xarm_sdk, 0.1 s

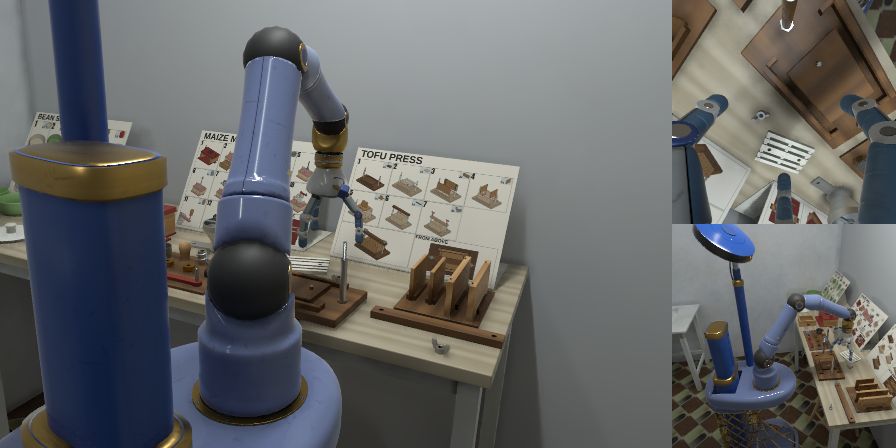R 521 183 978, -2 -1 -100, -40 92 0, 129, tips 0 -73 147, 63 36 146, -63 36 146. Base. Camera -472 -459 1363, 81 50 -29, 54 -84 4
arm.set_servo_cartesian([520.6, 182.8, 977.9, -180.0, -1.4, -156.3])
arm.set_gripper_position(773)
arm.move_thumb(0.0, -72.6, 146.8)
arm.move_index(62.8, 36.4, 146.4)
arm.move_middle(-62.8, 36.4, 146.4)
base.move(0.0, 0.0, 0.0)

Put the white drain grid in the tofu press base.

arm.set_servo_cartesian([558.5, 231.4, 952.6, -180.0, -0.4, -154.3])
arm.move_thumb(0.0, -72.7, 146.8)
arm.move_index(63.1, 36.5, 146.3)
arm.move_middle(-63.1, 36.5, 146.3)
base.move(0.0, -0.1, 0.0)
